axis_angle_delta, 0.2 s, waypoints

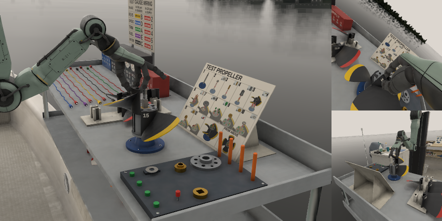R 525 -8 1112, 7 0 -100, 100 5 7, 60, tips 21 49 147, 28 71 149, 5 184 122, -18 73 146. Base. Camera 69 -1185 1466, 43 84 -33, 89 -45 1

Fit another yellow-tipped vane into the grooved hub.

position: -0.1 0.0 -2.0; rotation: -0.91 0.40 -0.09 0.1; gripper: 4.5; thumb: 0.3 3.3 -1.8; index: -0.1 -2.1 -0.9; middle: 0.0 0.0 0.1; ring: 0.1 -0.8 -0.3
base: 0.0 0.0 0.0
